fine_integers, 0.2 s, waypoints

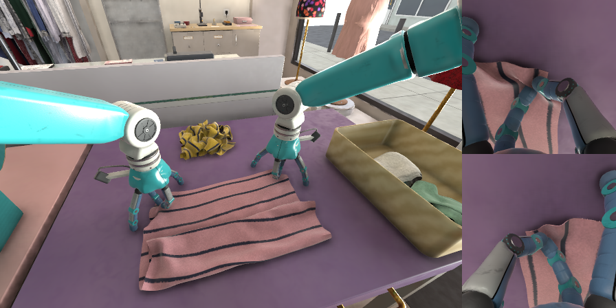R 519 -256 810, -1 1 -100, -71 70 1, 0, tips 0 3 120, 76 0 122, 0 10 121, -76 0 122. L 501 63 811, 1 0 -100, 70 71 1, 0, tips 0 0 121, 75 0 122, 0 -12 121, -75 0 122. Base. Head -15 38. Camera 159 -22 1197, 76 -20 -61, -26 -97 0
51937,-25622,81040,12104,-28892,-145,0,0,281,12038,7559,0,12164,0,969,12101,-7558,0,12199,50064,6321,81105,11909,28967,108,0,0,-17,12147,7509,0,12181,0,-1243,12121,-7522,0,12158,0,0,0,-2625,6619

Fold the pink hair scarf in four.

51936,-25621,82538,12104,-28884,-139,0,0,2093,10486,7526,0,12176,0,-1865,9859,-7513,0,12224,50064,6321,82605,11930,28996,99,0,0,-2043,10456,7496,0,12185,0,1805,9841,-7485,0,12173,4,4,-9,-2624,6615
